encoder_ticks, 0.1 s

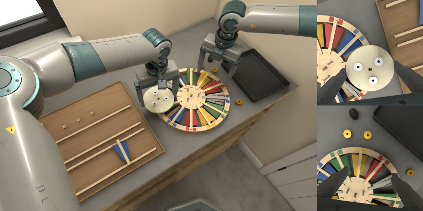R joints 102 35 -105 90 -80 82 -75, 664 -211 954, 0 0 -100, -79 -62 0, 111. L joints 109 16 -115 92 108 -70 72, 625 36 952, 1 0 -100, -6 100 0, 120. Torso joints 674. Base. Camera 248 128 1549, 50 -12 -86, -28 -96 -3
3210,2444,852,3072,1136,2981,1195,111,3291,2226,739,3091,3282,1248,2870,120,674,0,0,2048

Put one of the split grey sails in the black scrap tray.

3191,2338,868,2997,1140,2978,1226,111,3295,2298,728,3131,3268,1240,2847,110,674,0,0,2048
